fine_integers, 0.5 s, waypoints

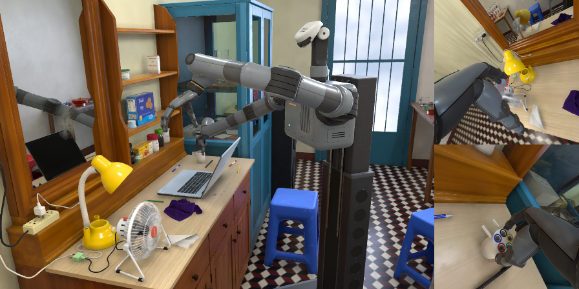R 328 -868 71, -1 0 -100, 9 -100 -1, 32, tips 16 13 123, 26 77 125, 6 44 67, -13 40 60. L 606 -34 445, 0 0 -100, -100 0 0, 96, tips 17 13 122, 29 -106 123, 6 -107 125, -18 -107 121. Base. Camera 843 1250 741, -27 -92 -28, -96 29 -3
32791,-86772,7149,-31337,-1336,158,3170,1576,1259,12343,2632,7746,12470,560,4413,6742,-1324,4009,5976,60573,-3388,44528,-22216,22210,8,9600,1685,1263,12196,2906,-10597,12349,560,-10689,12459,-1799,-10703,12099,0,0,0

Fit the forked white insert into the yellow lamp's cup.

32705,-86798,10984,-31337,-1337,156,1700,1873,2933,12151,2534,6164,12177,560,4516,6295,-1324,4109,5776,60568,-3385,44529,-22215,22209,-4,9600,1684,1263,12196,2906,-10597,12349,560,-10689,12459,-1799,-10703,12099,0,0,-2
